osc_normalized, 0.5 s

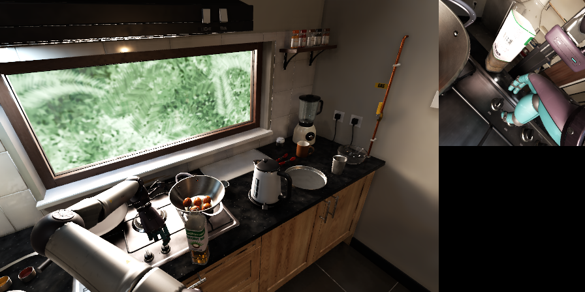R 513 -49 83, -1 0 -100, -97 -23 1, 52, tips 15 14 125, 23 80 125, 6 80 125, -10 41 66, -22 39 60. Base. Camera -139 25 790, 77 -44 -46, -52 -86 -5

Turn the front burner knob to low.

[-0.011, -0.010, -0.060, 0.007, 0.000, -0.019, -0.09, 0.000, 0.000, 0.000, 0.000, 0.000, 0.000, 0.000, 0.000, 0.000, 0.000, 0.000, 0.000, 0.000, 0.000, 0.000, 0.000, 0.000, 0.000]
